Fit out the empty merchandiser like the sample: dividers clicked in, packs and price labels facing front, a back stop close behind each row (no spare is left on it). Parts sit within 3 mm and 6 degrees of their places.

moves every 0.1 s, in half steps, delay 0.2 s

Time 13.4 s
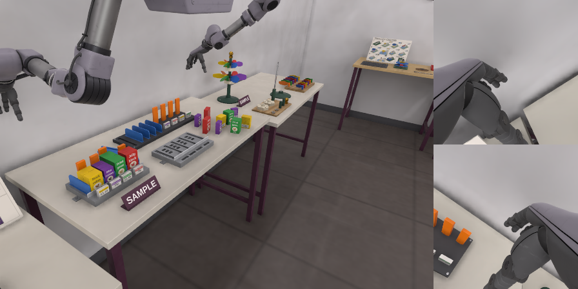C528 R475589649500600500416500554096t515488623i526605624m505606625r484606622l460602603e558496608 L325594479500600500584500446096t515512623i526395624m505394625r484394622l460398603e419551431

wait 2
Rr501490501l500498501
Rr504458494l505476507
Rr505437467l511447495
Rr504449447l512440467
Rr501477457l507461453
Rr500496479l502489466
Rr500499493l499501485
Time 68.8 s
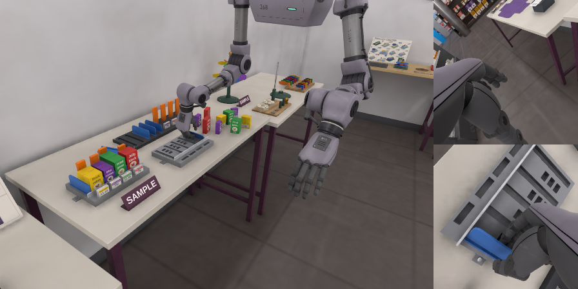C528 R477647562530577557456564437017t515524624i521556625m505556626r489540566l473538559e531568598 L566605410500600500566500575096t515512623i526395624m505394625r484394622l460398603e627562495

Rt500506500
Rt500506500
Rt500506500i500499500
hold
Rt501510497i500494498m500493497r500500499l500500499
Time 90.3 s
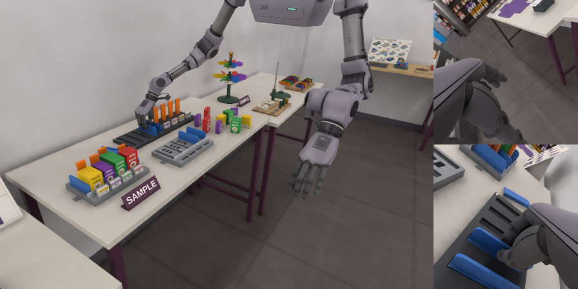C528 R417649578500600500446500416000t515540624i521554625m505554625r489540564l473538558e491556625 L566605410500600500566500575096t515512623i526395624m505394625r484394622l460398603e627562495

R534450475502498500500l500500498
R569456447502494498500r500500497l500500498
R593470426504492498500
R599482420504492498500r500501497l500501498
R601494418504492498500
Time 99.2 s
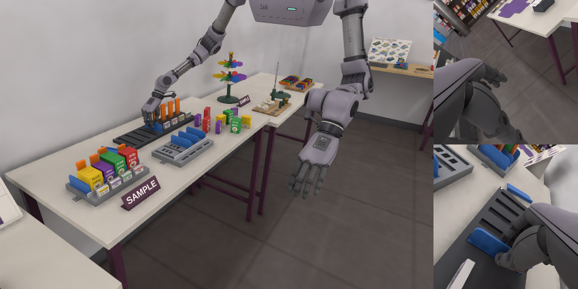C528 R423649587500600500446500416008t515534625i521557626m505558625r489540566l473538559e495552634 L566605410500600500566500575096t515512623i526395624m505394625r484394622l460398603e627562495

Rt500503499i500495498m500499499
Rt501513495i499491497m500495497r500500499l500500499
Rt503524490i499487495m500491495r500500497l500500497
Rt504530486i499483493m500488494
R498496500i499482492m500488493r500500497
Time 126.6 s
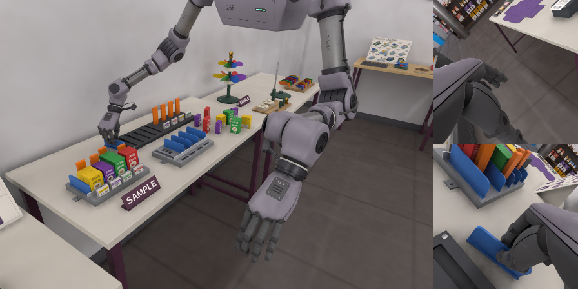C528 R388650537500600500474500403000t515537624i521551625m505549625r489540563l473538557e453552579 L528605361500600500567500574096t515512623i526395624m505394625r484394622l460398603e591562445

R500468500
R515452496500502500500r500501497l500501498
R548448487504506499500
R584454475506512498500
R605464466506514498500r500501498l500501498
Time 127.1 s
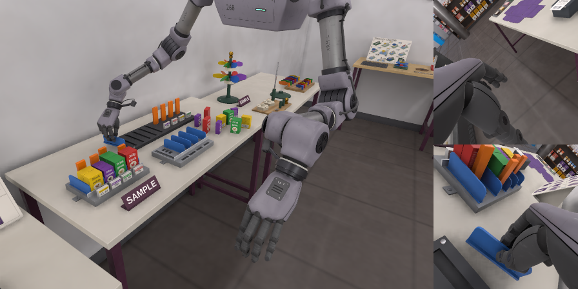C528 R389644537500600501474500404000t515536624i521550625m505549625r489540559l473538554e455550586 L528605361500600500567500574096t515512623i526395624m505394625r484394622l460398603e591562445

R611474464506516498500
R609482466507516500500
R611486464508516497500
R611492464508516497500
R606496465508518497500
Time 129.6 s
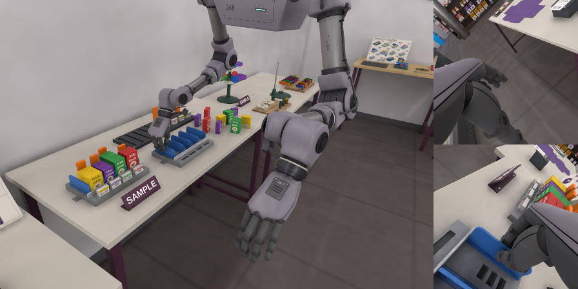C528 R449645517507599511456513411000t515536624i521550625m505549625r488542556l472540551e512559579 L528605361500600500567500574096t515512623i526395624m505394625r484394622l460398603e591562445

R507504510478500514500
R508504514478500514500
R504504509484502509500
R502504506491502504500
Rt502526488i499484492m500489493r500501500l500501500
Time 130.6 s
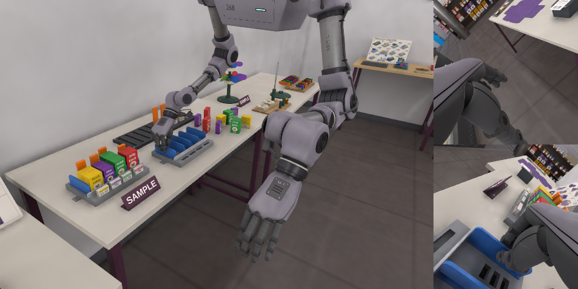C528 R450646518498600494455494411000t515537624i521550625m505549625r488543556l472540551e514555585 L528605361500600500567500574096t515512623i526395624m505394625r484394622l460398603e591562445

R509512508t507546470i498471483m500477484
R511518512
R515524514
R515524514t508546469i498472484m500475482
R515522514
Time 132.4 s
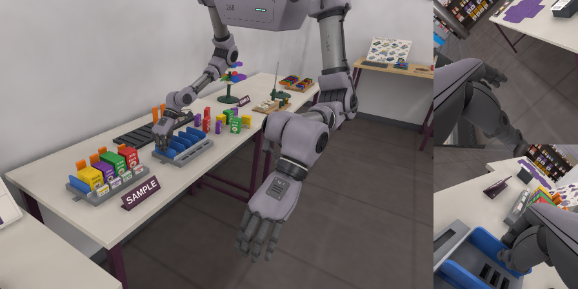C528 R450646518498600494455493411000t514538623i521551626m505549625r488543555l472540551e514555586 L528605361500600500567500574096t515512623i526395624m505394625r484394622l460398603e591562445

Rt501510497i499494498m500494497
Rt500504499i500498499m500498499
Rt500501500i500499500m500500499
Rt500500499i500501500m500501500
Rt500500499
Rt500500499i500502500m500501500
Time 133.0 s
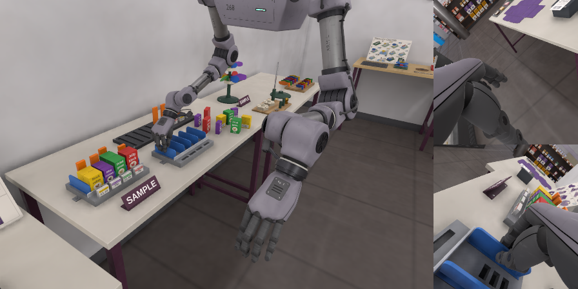C528 R450646518498600494455493411001t515535625i521551626m505550626r488544555l472540550e514555585 L528605361500600500567500574096t515512623i526395624m505394625r484394622l460398603e591562445

Rt500498500i500504500m500503500
Rt500494500i501513500m500508499r500498503l500499503
Rt500493500i502517498m500511499r500499505l500499504
Rt500496501i501515499r500497507l500499504
Rt500500501i500503499m500504500r500498507l500499505
Rt500502500i500497500r500498506l500499504
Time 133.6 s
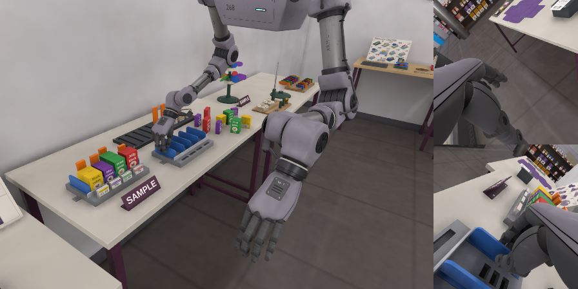C528 R450646519498600494455494411015t515530624i522561626m505558625r488542558l472540553e514555586 L528605361500600500567500574096t515512623i526395624m505394625r484394622l460398603e591562445

R500494500t500503500i500495500l500499504
R500468500
R496442505500502500500
R479436526500514500500i500499500
R459440548502530499500
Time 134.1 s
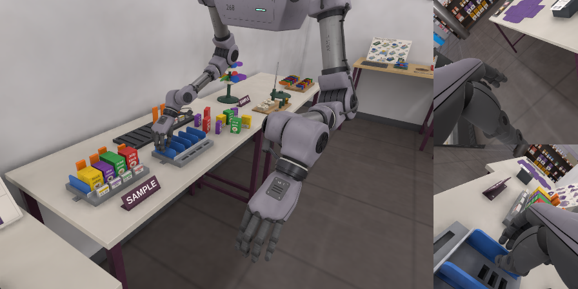C528 R450644518498600494455494411018t515530624i522564625m505563625r489540565l473538558e515554587 L528605361500600500567500574096t515512623i526395624m505394625r484394622l460398603e591562445

R445454566502540499500
R441470572502544499500
R452490559500536500500
R469506538500526500500
R486510518
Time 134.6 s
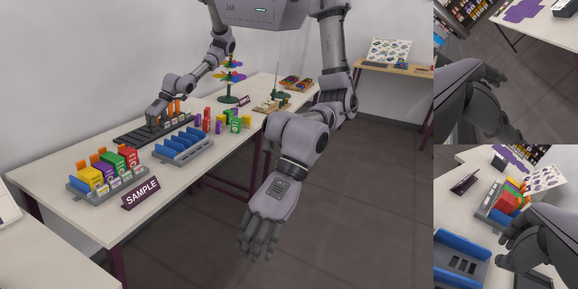C528 R441630529497600495436495423016t515531625i522562625m505562625r489540566l473538559e510546601 L528605361500600500567500574096t515512623i526395624m505394625r484394622l460398603e591562445

R495506506501504502500
hold
R499500498
hold
B494503498
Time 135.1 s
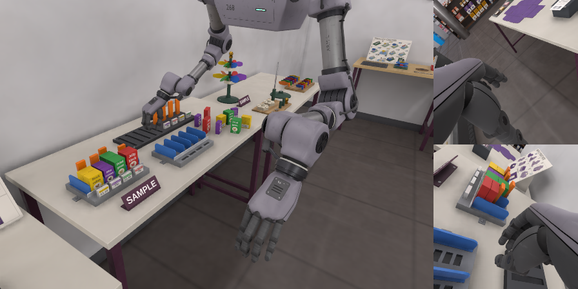C528 R435630537497600496425495434016t515531625i522562625m505562625r489540566l473538559e507545603 L528605361500600500567500574096t515512623i526395624m505394625r484394622l460398603e591562445

B484507495
B472512491
B461516488
B452521485
B445524483
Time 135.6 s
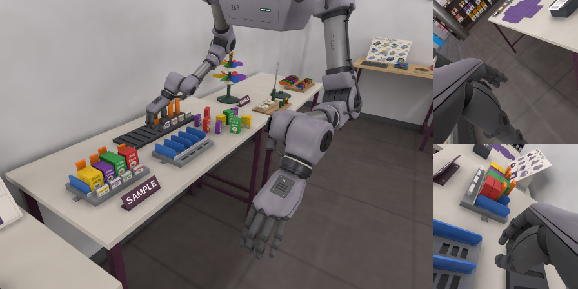C528 R439630539497600496424495435016t515531625i522562625m505562625r489540566l473538559e514545606 L531605363500600500568500573096t515512623i526395624m505394625r484394622l460398603e596562447

B441525482
B439526481
B440526481
B444524483
R500500500 B450521485
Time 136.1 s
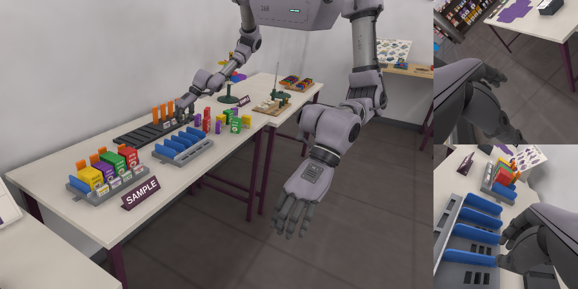C528 R472630559496600497420495440016t515531625i522562625m505562625r489540566l473538559e548545620 L551605377500600500573500569096t515512623i526395624m505394625r484394622l460398603e620562456

B459518487
B469514490
B479509493
hold
hold
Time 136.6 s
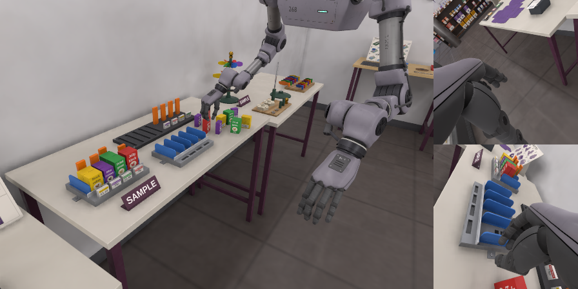C528 R498630573496600497417495444016t515531625i522562625m505562625r489540566l473538559e579545630 L568605387500600500576500565096t515512623i526395624m505394625r484394622l460398603e642562463

hold
hold
hold
hold
R484488524500514500500
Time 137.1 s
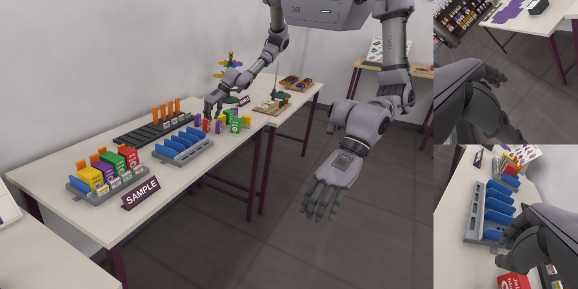C528 R501630575496600497417495445016t515531625i522562625m505562625r489540566l473538559e581545631 L570605388500600500576500564096t515512623i526395624m505394625r484394622l460398603e643562463

R468478553501530499500
R448482584501544499500
R437496599501556499500
R430506608501562499500
R428512613500564497500
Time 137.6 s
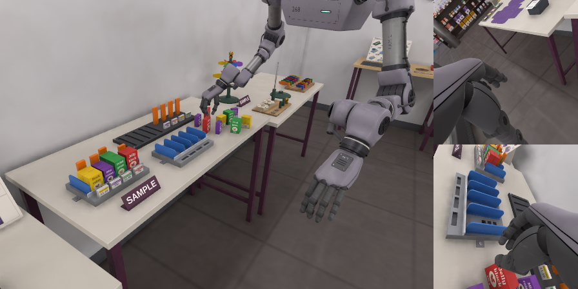C528 R497627582496600498410496457016t515531625i522562625m505562625r489540566l473538559e575540639 L570605389500600500576500564096t515512623i526395624m505394625r484394622l460398603e644562463

R428520615500566497500
R428526613501564499500
R430532611501564499500
R433538608501562499500
R447542586501550499500
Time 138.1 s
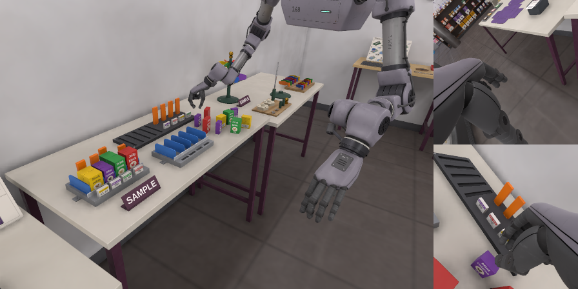C528 R479630612498600499401498512016t515531625i522562625m505562625r489540566l473538559e557534646 L570605389500600500576500564096t515512623i526395624m505394625r484394622l460398603e644562463

R466544559500536497500
R484532530500520497500
hold
R501504501
R500502500501500501500
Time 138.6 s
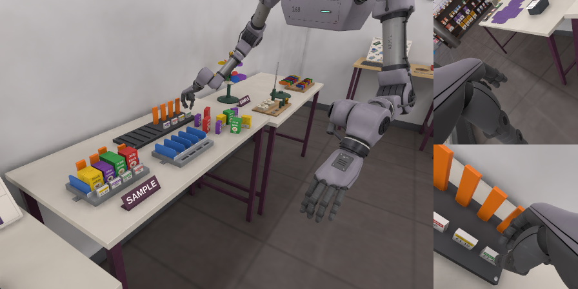C528 R465640634500600499415501553016t515531625i522562625m505562625r489540566l473538559e548542639 L570605388500600500576500564096t515512623i526395624m505394625r484394622l460398603e644562463

hold
R501500499
R501502499t500499500i500501500m500501500
R499510499i500502500
R496522499
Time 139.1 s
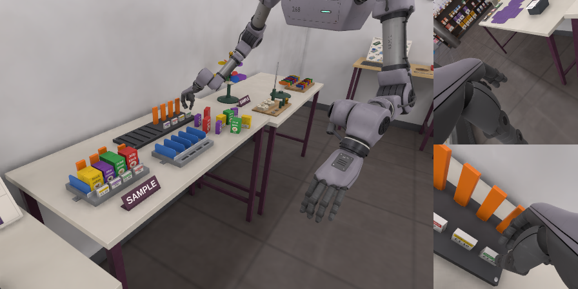C528 R465641634500600500416500554016t515531625i522562625m505562625r489540566l473538559e548542638 L570605388500600500576500564096t515512623i526395624m505394625r484394622l460398603e644562463

R496528499i500501500m500501500
R499528499
R501524499
R501522501
R500514500
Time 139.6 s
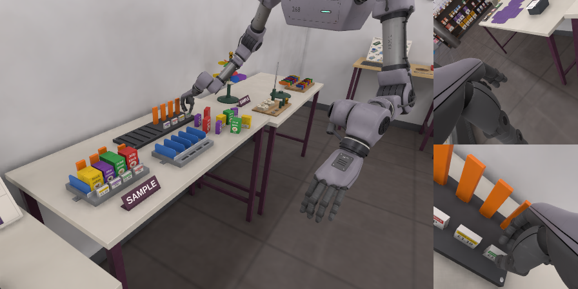C528 R464646634500600500416500554019t515530625i522564625m505564625r489540566l473538559e548547633 L570605388500600500576500564096t515512623i526395624m505394625r484394622l460398603e644562463

hold
hold
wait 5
Rt500504500i500497500m500497500
Rt500506500i500495500m500495500
Rt500506500i500495500m500495500
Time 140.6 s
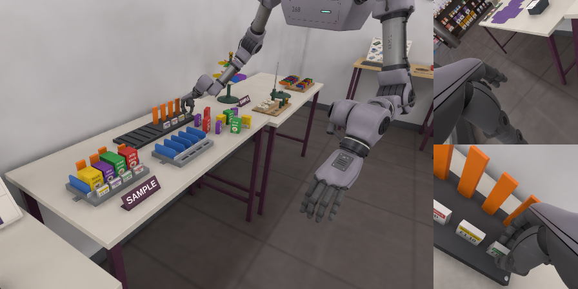C528 R464649634500600500416500554019t515530625i522564625m505564625r489540566l473538559e548549631 L570605388500600500576500564096t515512623i526395624m505394625r484394622l460398603e644562463

Rt500506500i499495500m500495500
Rt500502500i499494500m500495500
Rt501505498i500498499m500498499
Rt502516494i500494497m500494496r500500498l500500499
Rt503526489i499490495m500491494r500500497l500500497
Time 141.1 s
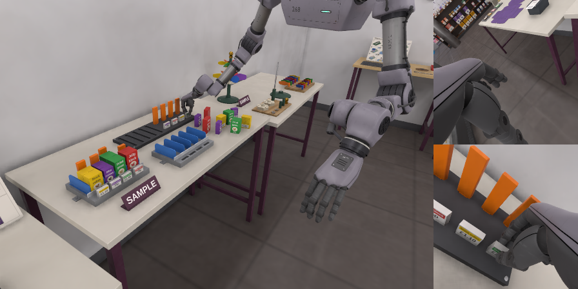C528 R464649634500600500416500554008t514535625i521558626m505558626r489540566l473538559e548549631 L570605388500600500576500564096t515512623i526395624m505394625r484394622l460398603e644562463

R497484500t503527488i499487495m500488494
R497448500r500500497
R503424483500498500500i499486495r500500497l500500498
R510424442501494501500t504525489l500500498
R515434401503490503500r500500497l500500498
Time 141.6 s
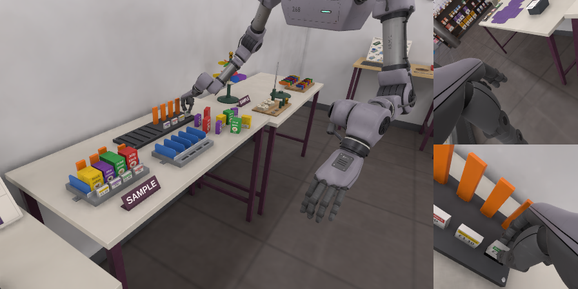C528 R464644634500600500416500554005t514538624i521558625m505558625r489540562l473538556e548546635 L570605388500600500576500564096t515512623i526395624m505394625r484394622l460398603e644562463

R516446377504488504500l500501498
R518460370504488504500
R518470367504488504500r500501498l500501498
R516484380503488503500
R513500403503490503500
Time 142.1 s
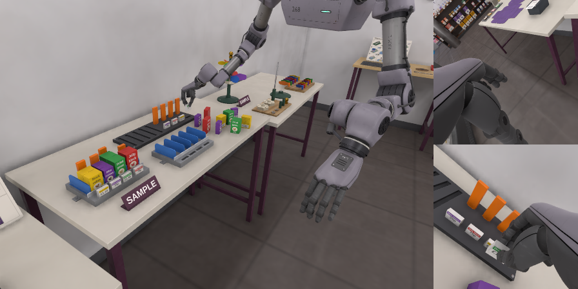C528 R467628609496600503411495546005t514538624i521558625m505558625r489540558l473539553e554545636 L570605389500600500576500564096t515512623i526395624m505394625r484394622l460398603e644562463

R508510436501492501500r500501499l500501499
R503508469
hold
Ri499486494r500501499
hold
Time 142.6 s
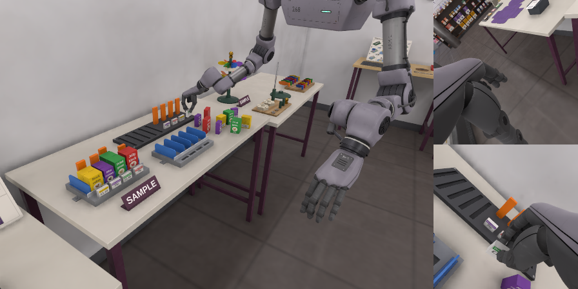C528 R470627588494600505408493539005t514538624i521558625m505558625r488542556l472540551e562557619 L570605388500600500576500564096t515512623i526395624m505394625r484394622l460398603e644562463

B500503504
B497512518
R503502497 B493524535
B490532545
B490530541
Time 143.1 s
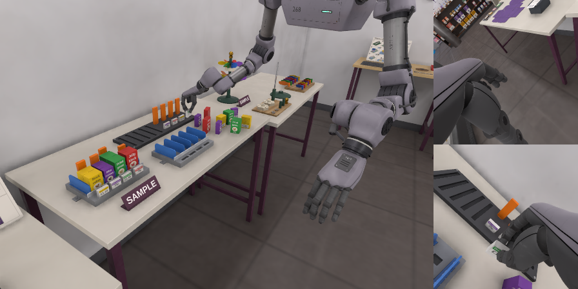C528 R470626585494600505408493537005t514538624i521558625m505558625r488543555l472540551e562557617 L574605387500600500575500566096t515512623i526395624m505394625r484394622l460398603e646562463

B494520526
hold
hold
hold
hold
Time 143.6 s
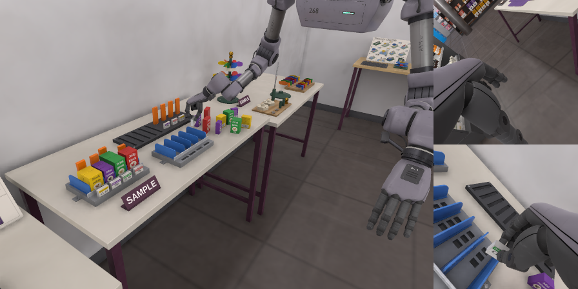C528 R478627562494600504404493527005t514538624i521558625m505558625r488543555l472540551e564557605 L604605378500600500567500574096t515512623i526395624m505394625r484394622l460398603e666562462

hold
hold
R507488482501506502500
R515480461504512505500
R525488431507518510500
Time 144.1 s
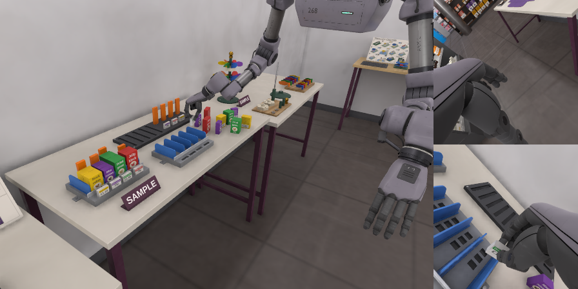C528 R477627563494600504404493527005t514538624i521558625m505558625r488543555l472540551e564557606 L602605378500600500567500574096t515512623i526395624m505394625r484394622l460398603e665562462

R532504413510524513500
R535522403511528512500
R531538409510526510500
R523556430508518507500
R515568456504512505500
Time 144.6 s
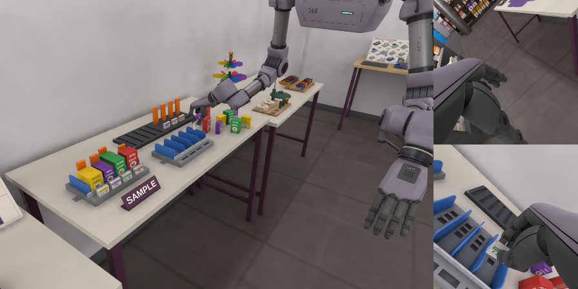C528 R484626546487598512411483543005t514538624i521558625m505558625r488543555l472540551e573566580 L602605378500600500567500574096t515512623i526395624m505394625r484394622l460398603e665562462

R507560482
R502542493
R501520502500500500500
hold
hold
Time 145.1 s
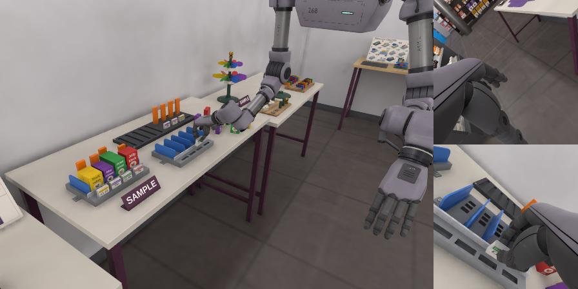C528 R487640535484597518417478551005t514538624i521558625m505558625r488543555l472540551e572568564 L602605378500600500567500574096t515512623i526395624m505394625r484394622l460398603e665562462

hold
hold
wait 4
R504514499504496505500
R509524498504494509500
R509522498503496508500
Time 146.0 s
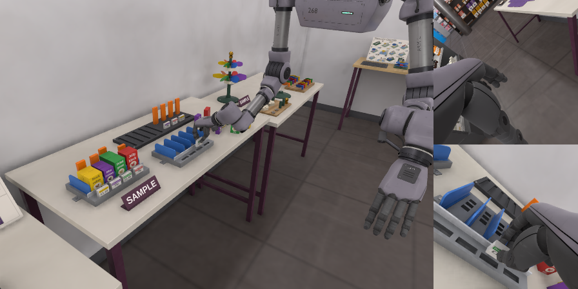C528 R487641535484597518417477551005t514538624i521558625m505558625r488543555l472540551e571568564 L602605378500600500567500574096t515512623i526395624m505394625r484394622l460398603e665562462

R502512499
R496506498
R498502497
R502502499495500504500
R504502502488500507500
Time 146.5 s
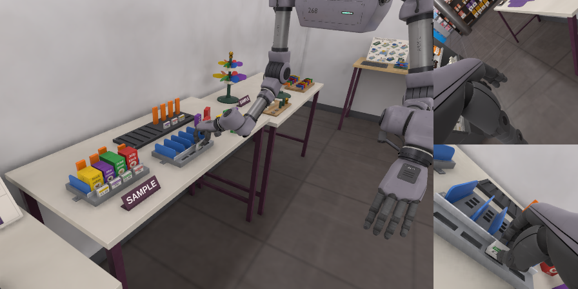C528 R488646535479596520417472548005t514538624i521558625m505558625r488543555l472540551e571568563 L602605378500600500567500574096t515512623i526395624m505394625r484394622l460398603e665562462

R505502504488500501500
R503502500491500494500
R495502504489500486500
R492502509486500478500
R489502508488500477500
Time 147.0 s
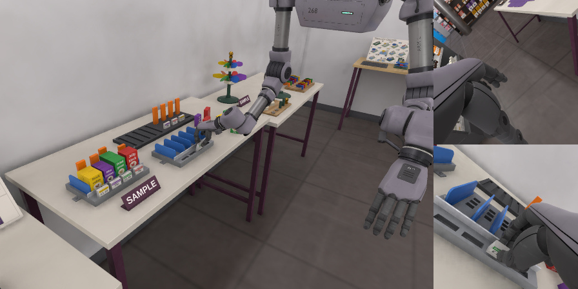C528 R488646534480597512417477550005t514538624i521558625m505558625r488543555l472540551e572568565 L602605378500600500567500574096t515512623i526395624m505394625r484394622l460398603e665562462

R491504504488500481500
R494506502
R498508501498500497500
hold
hold
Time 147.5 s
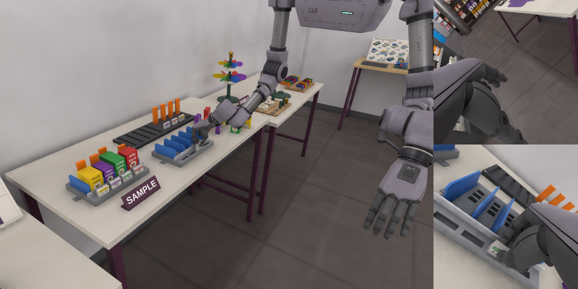C528 R487647536494600502415494552005t514538624i521558625m505558625r488543555l472540551e569568569 L602605378500600500567500574096t515512623i526395624m505394625r484394622l460398603e665562462

hold
Rt503519493i499489496m500491496
Rt501506498i500496499m500497499
Rt500499500i500501500m500501500
hold
Ri500501500m500501500
Rt500500499i500501500m500501500
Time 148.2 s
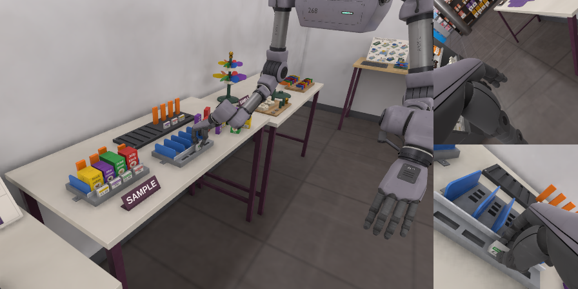C528 R487648536495600502415494552008t514536624i522559625m505559625r488543555l472540551e569568569 L602605378500600500567500574096t515512623i526395624m505394625r484394622l460398603e665562462

Rt500497500i500503500m500503500
Rt500494500i501505500m500505500r500499503l500499502
Rt500494500r500499505l501498505
Ri500501500r500499506l501498506
R500496500t501499500r500499506l500499505
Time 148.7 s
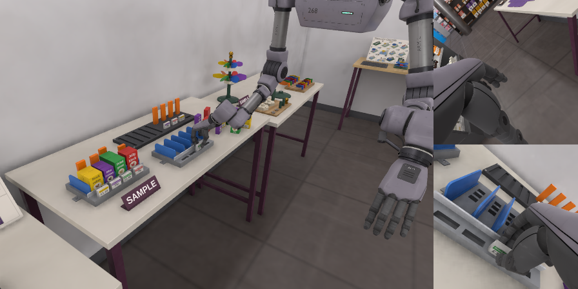C528 R487648536495600502415494552016t514532624i522564625m505562625r488542557l472539552e569568569 L602605378500600500567500574096t515512623i526395624m505394625r484394622l460398603e665562462

R500470500m500502501r500499505l500500503
R496442505r500499504l500500502
R487424530m500499500
R479428561
R469446589500500497500
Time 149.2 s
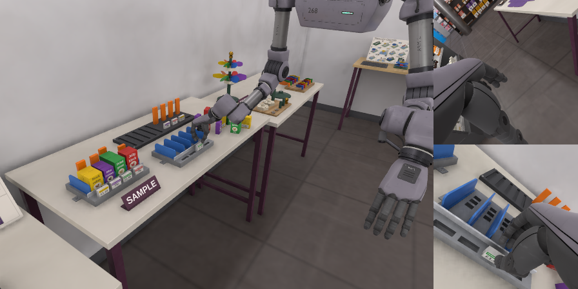C528 R486639536494600502415494552020t515530624i522564625m505565626r489540565l473538559e571568571 L602605378500600500567500574096t515512623i526395624m505394625r484394622l460398603e665562462

R461464607
R457482615500502497500
R458492617
R458498617499502498500
R458502617
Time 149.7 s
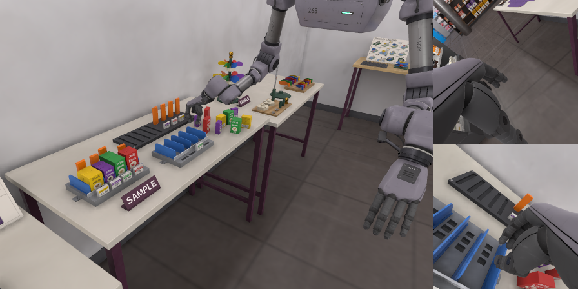C528 R479629559496600502415496552019t515530624i522564625m505564625r489540566l473538559e564562595 L602605378500600500567500574096t515512623i526395624m505394625r484394622l460398603e665562462

R458508617499500498500
R458512614
R458516617500502497500
R458520614
R458526614499502498500
